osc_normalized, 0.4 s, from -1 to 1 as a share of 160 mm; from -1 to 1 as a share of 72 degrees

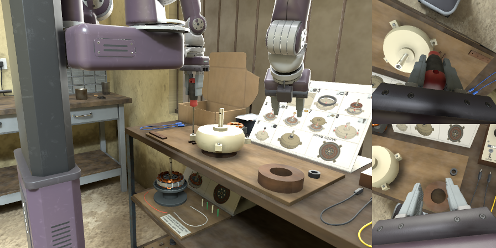R 388 -293 221, 58 28 -76, 45 -89 2, 46. L 351 63 229, -1 0 -100, -24 97 0, 31. Base. Camera -242 -705 352, 57 78 -24, 81 -59 1

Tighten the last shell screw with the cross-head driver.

[0.000, 0.000, 0.000, 0.000, 0.000, 0.000, 0.02, 0.009, 0.020, -0.001, -0.007, 0.001, -0.701, 0.52, 0.000, 0.000, 0.000]
